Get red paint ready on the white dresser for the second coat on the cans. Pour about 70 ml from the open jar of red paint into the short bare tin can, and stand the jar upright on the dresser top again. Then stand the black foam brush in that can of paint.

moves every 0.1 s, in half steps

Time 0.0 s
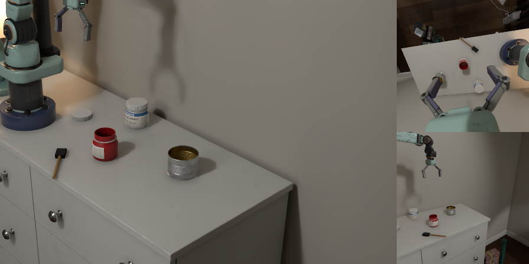C528 R423646641491599488421500561092e385594696

hold
R501506501500498500500
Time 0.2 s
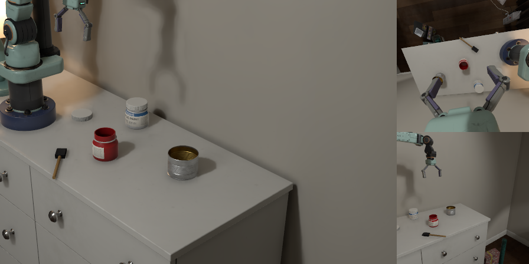C528 R423646641491599488421500561092e385594696

R504518501497494500500
R510538507493486499500
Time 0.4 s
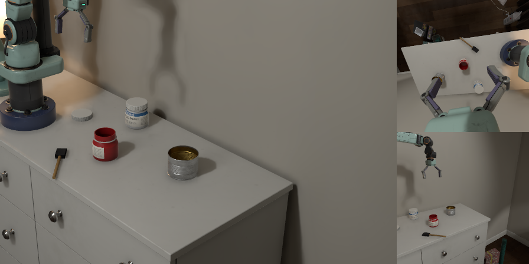C528 R424647641491599488420500560092e385594696

R516560510487478499500
R524584516484470499500
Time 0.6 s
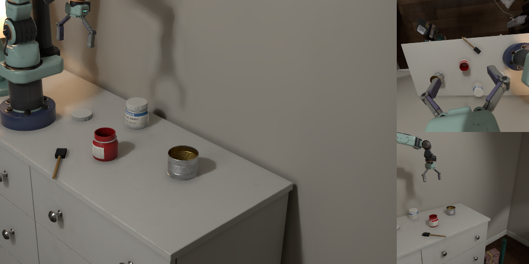C528 R425653642493598483416503554092e383594697

R530602518482464499500
R534612523479460499500
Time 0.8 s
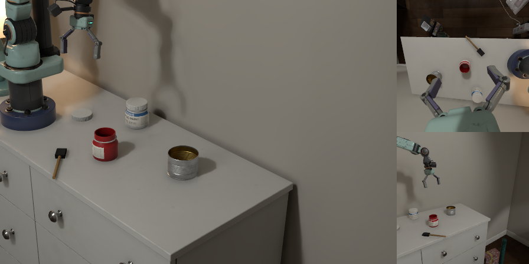C528 R428663644495597477410506544092e383594698

R533614524477458500500
R533616524476458501500
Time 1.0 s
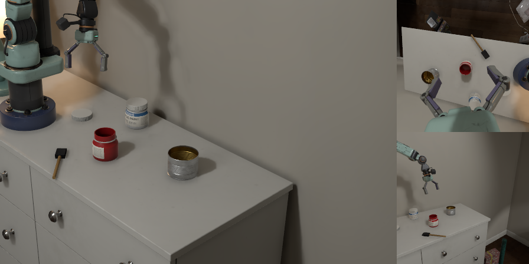C528 R431673646498595470406508532092e384594698

R531616523476458504500
R533616521475458506500
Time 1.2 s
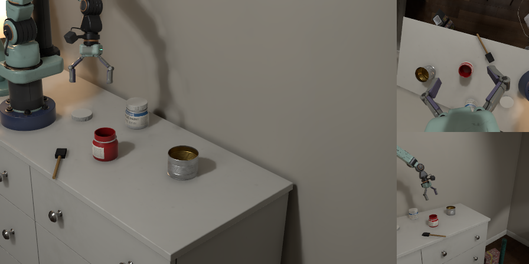C528 R433681647501593464403509522092e387595696

R533616521473460507500
R530616518473462507500
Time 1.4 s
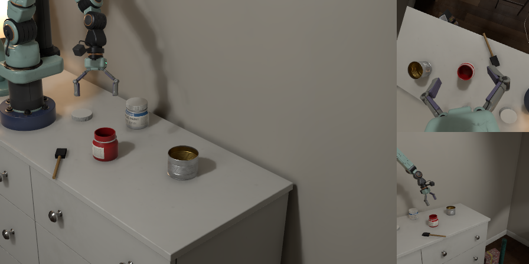C528 R436694650504590456401508506092e394597692

R525614517475464508500
R520604514476466510500
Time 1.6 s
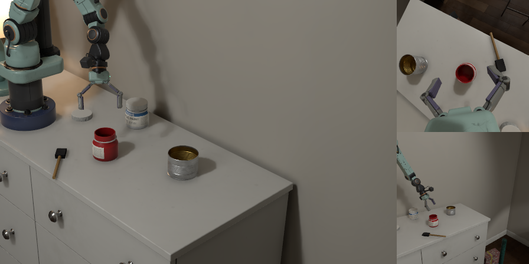C528 R438704651507586450400505495092e403601688

R514588511479470510500
R510566507483478506500
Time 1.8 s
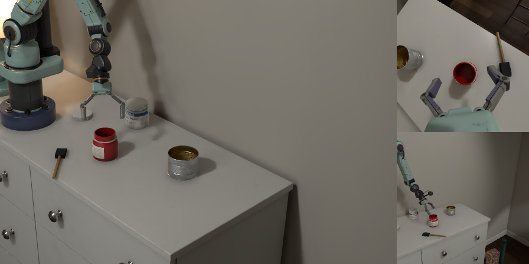C528 R439711652509583445401502486092e412606686

R506544503490486504500
R504524501
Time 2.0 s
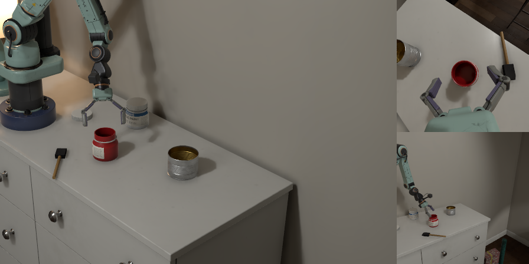C528 R440715652510582443402500482092e417610685

hold
R500502500499500499500
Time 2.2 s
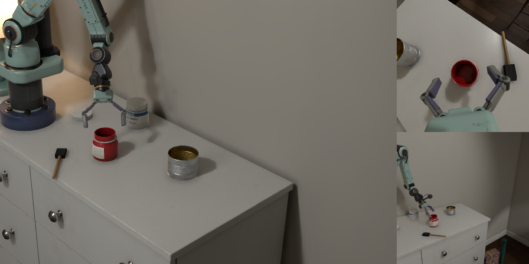C528 R440715652510581443402500482092e418612684

hold
hold
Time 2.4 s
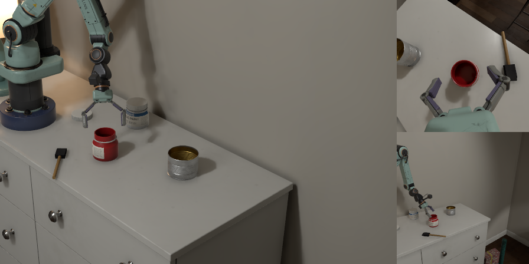C528 R440715652511581442402500482092e418612685

R500502500
R501510499
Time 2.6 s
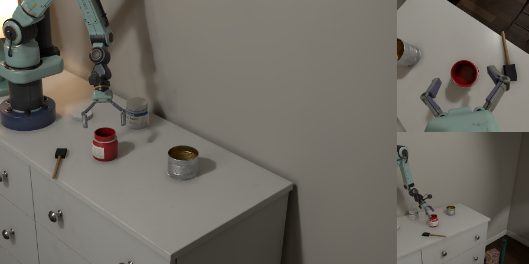C528 R440716652511581442402500482092e418612685

R501524496
R501544493
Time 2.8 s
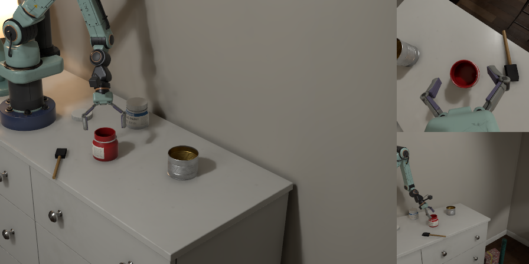C528 R440718652511581442402500482092e419613684

R501560490
R501566490
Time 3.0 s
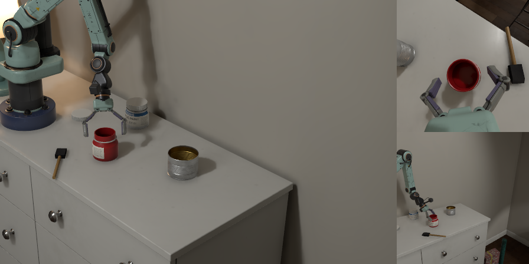C528 R440723651511581442402500482092e423617682

R500560492e535556473
R500544497
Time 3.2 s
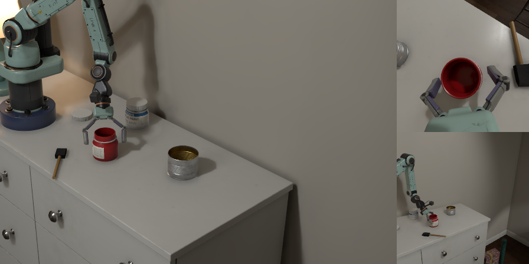C528 R440729650511581442402500482092e427622680

R500528500
R500514500
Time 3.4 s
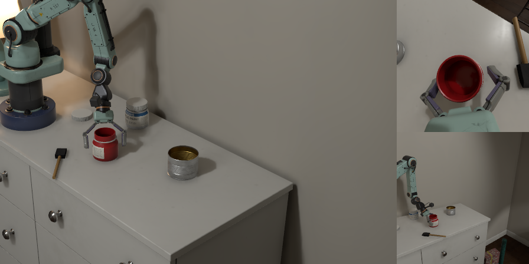C528 R440731650511581442402500482092e428625679

hold
hold
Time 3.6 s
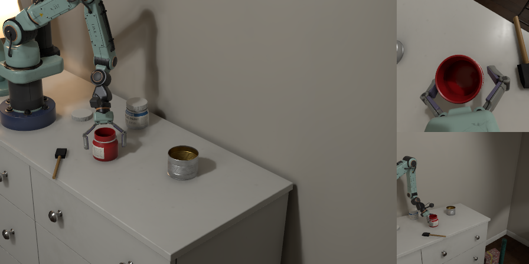C528 R440731650511581442402500482092e429626678

R500500500501500501460
R500500500501500501460
R500500500500500500460
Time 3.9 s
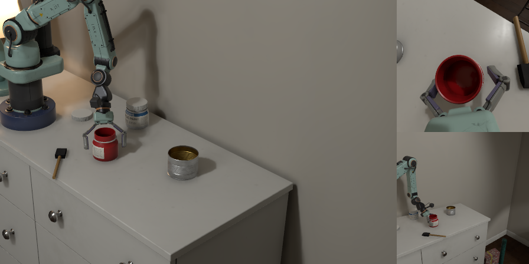C528 R440731650511581443402500482092e428626678

R500500500500500500460
R500500500499500501460
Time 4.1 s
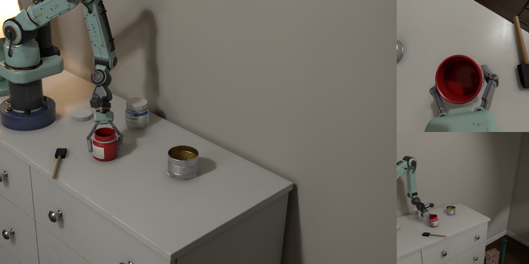C528 R440731650511581443402500482072e428626678

R500500500500500500490
R500500500500500500490
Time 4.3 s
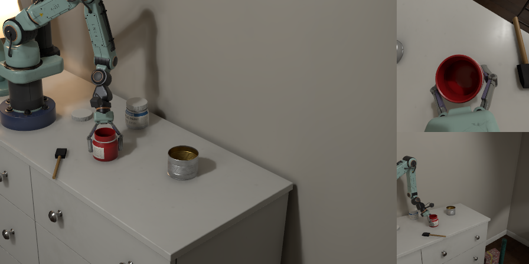C528 R440731650510581442402499482070e429626679

R500500500500500500490
hold
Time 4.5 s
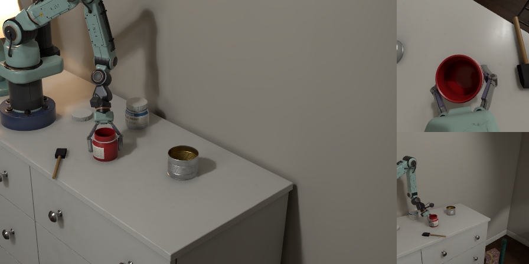C528 R440731650510581442402500482070e428626679

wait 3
R503492500
R506482500
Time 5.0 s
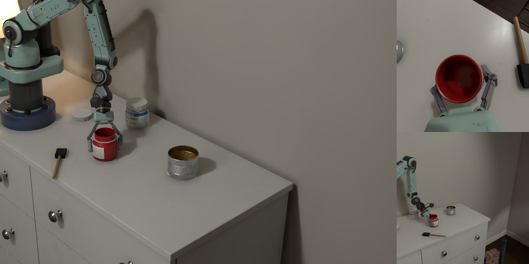C528 R440731650510581442402499482070e428626679

R516460499503496497500
R528442497504494496500
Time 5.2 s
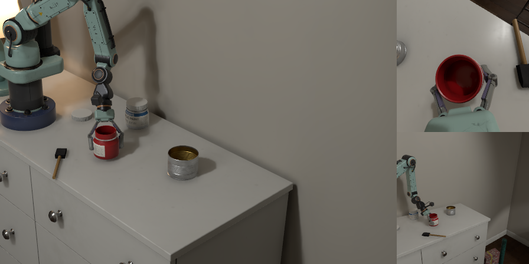C528 R441729650511581443402500481070e427623679

R550426496510490493500
R569420496511486492500
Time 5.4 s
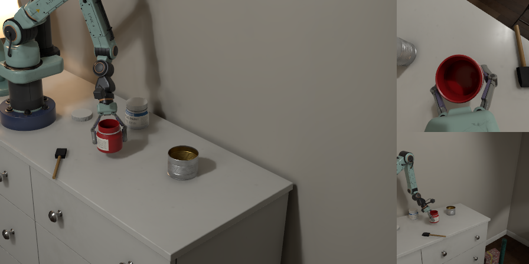C528 R444724650513582444402501480070e422618680

R589424493516484490500
R605434492517482489500
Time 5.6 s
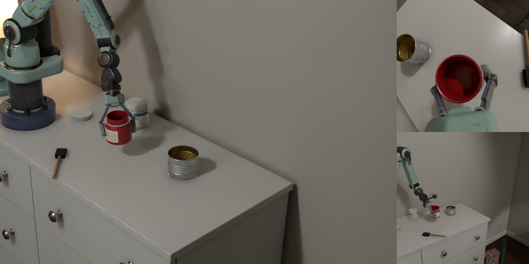C528 R452716650518584449403506475070e417613681

R616448492518480487500
R622460492518480487500
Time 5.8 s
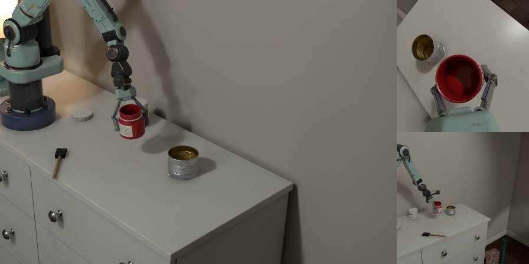C528 R462711649524586455405510470070e415611680

R626474490518480487500
R626486490518480490500
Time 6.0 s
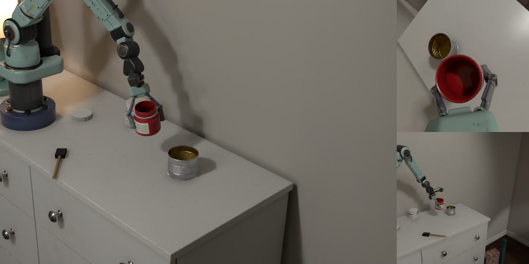C528 R473708648529588462408516465070e416613679

R623498490518480490500
R616506492518482490500
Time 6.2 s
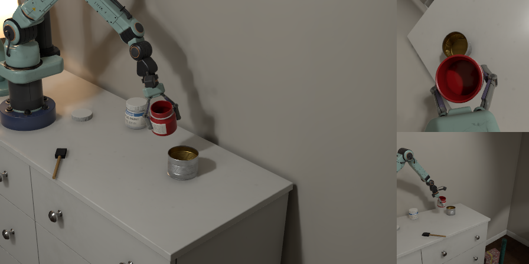C528 R484708648534589469411520460070e420617677

R599512492516484490500
R579516494513488493500
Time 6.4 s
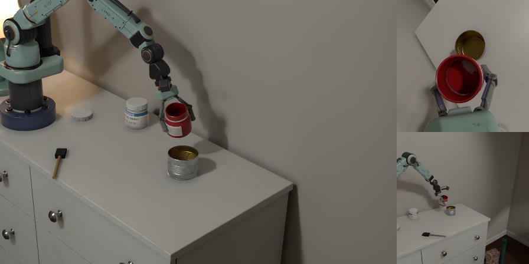C528 R491708647537589474413524458070e423622674

R555514496507492496500
R534512497506496497500
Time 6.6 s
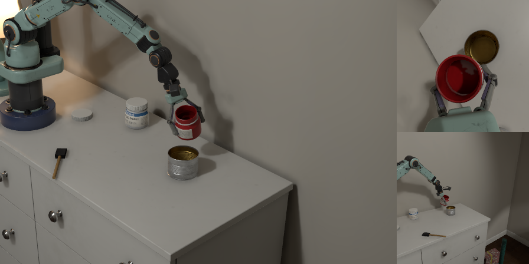C528 R499710647540589479415527455070e426626673

R517506500
hold
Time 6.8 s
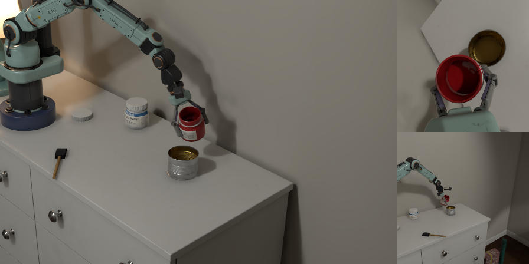C528 R501711646540589481416528455070e427628673

hold
hold
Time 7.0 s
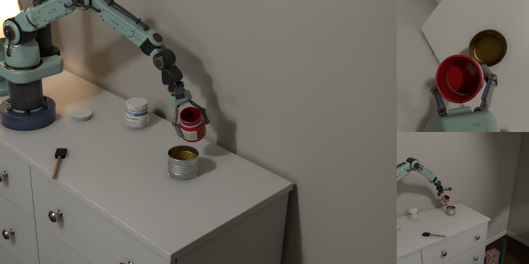C528 R501711646541589481416529455070e427628673

hold
hold
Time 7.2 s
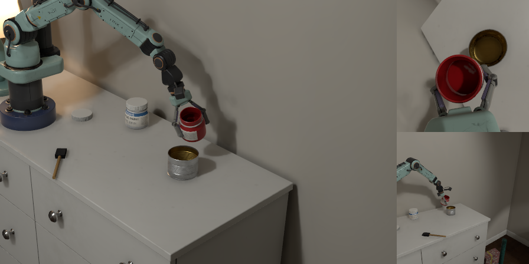C528 R501711647541589481416529455070e427628673

hold
hold
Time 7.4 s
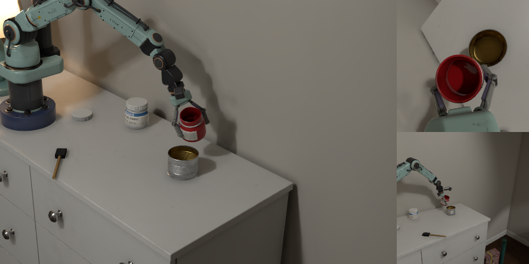C528 R501711647540589481416529455070e427628673

hold
R500498500504498499500
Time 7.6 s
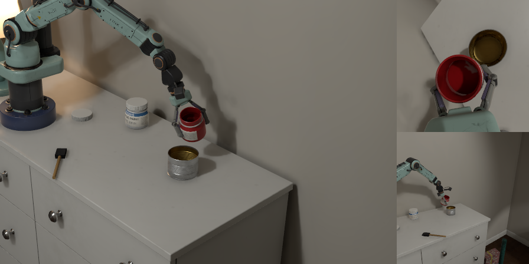C528 R501711647540589481416529455070e427628673

R500498500508498497500
R499498499517498494500
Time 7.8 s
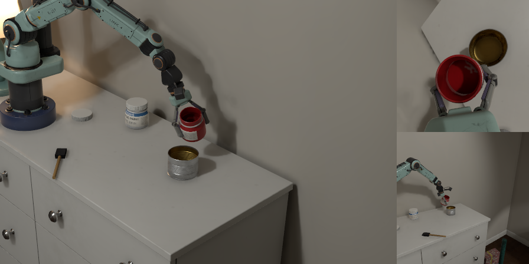C528 R501711646541590483416530455070e427628672

R500500500524500490500e479510459
R500504497534500486500
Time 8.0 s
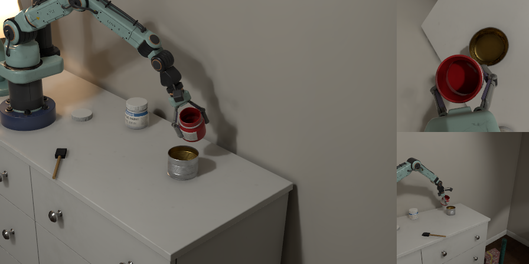C528 R501711647543589489417535456070e425629669

R500506497541500484500
R499504499544500484500
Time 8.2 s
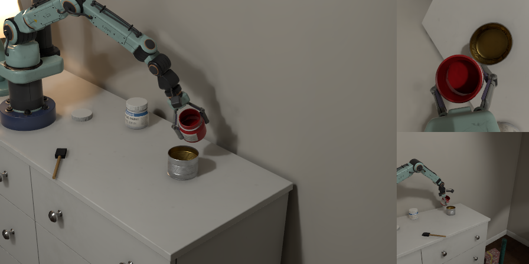C528 R501711646547588499419543461070e422631664

R499500499544500484500
R500496500544500484500
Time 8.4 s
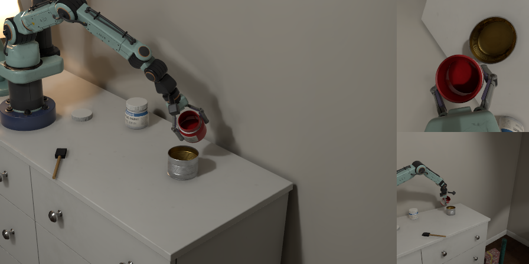C528 R501711646551585511421551468070e420634659

R501494501545500483500
R501494501544500484500
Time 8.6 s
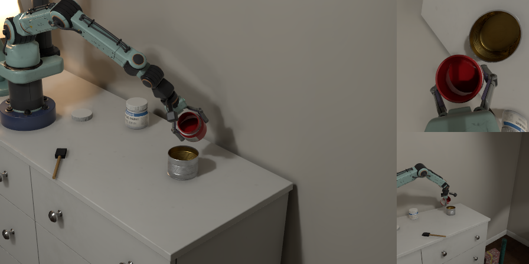C528 R501711646555581522423559475070e417637655

R500498503541500484500
R500500500537500486500
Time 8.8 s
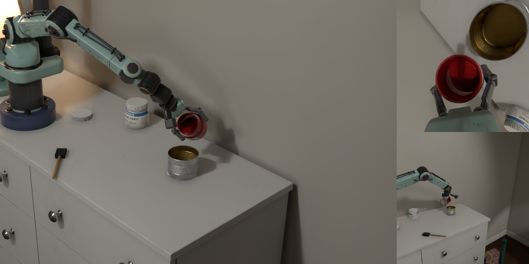C528 R501711647558575532426565483070e415642651

R500502500533500487500
R500502497531500489500
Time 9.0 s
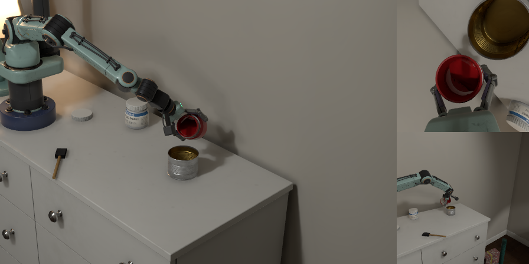C528 R501711647561569539429569490070e414646648

R497504497530500490500
R499502496530500490500
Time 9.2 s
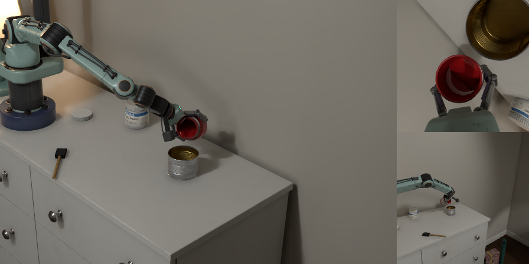C528 R501711646563563545431572497070e412651646

R499502499530500490500
R499500496530500487500
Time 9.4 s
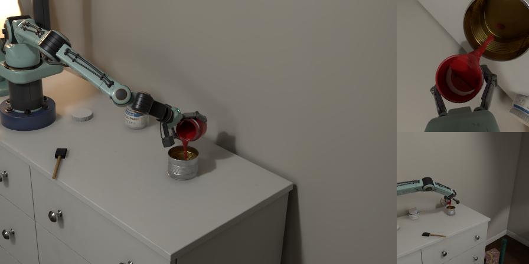C528 R501711646565557551433574503070e411656644

R499498496528500489500
R497496494527500490500
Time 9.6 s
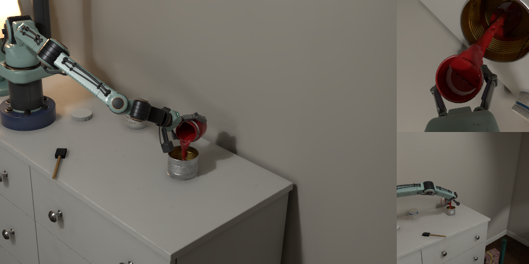C528 R501711646567550555436576510070e410661643

R497494494525500492500
R499496496521500493500
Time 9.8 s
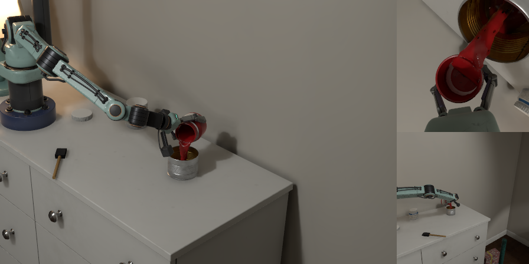C528 R501711645568545558437576514070e410665642

R499496496514500494500
R500498497508500497500
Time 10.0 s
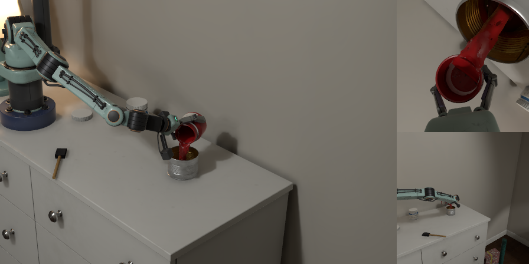C528 R500710645569539561439576520070e410668642

hold
hold
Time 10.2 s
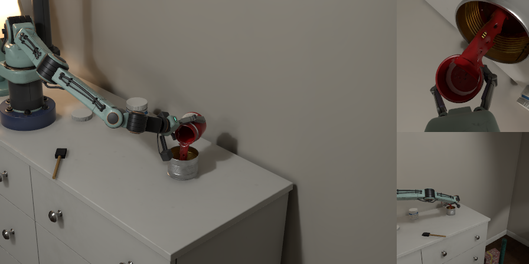C528 R500710645569538562439576521070e410669642

hold
hold
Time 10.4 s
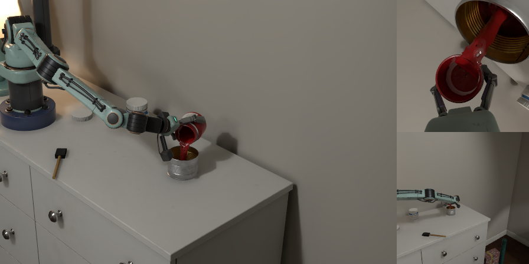C528 R500710645569538562439576521070e410669642

hold
hold
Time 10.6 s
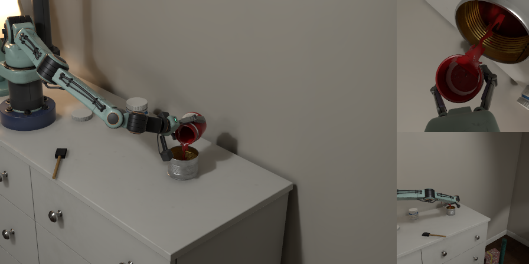C528 R500710645569538562439576521070e410669642

hold
R501500501497500500500
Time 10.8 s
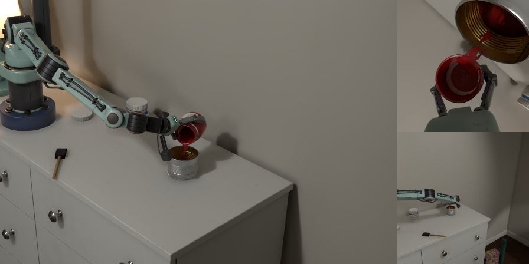C528 R500710645569538562439576521070e410669642

R500502503493500501500
R501502504484500504500
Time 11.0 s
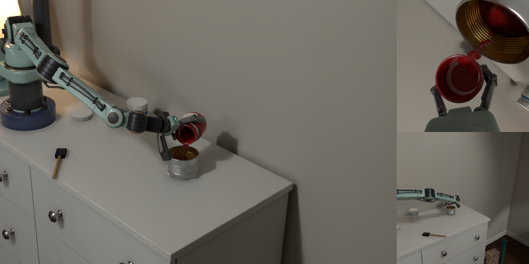C528 R501710645569539561439577520070e410669642

R501504504477500508500
R503504506469500511500
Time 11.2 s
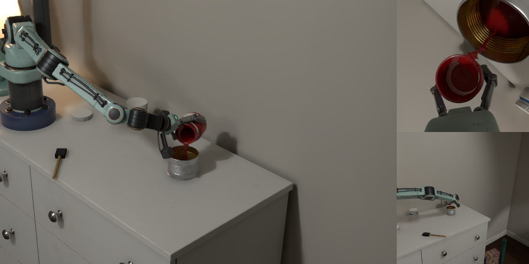C528 R501711645568543559438577516070e410665642

R501504507462500516500
R501500507456500516500
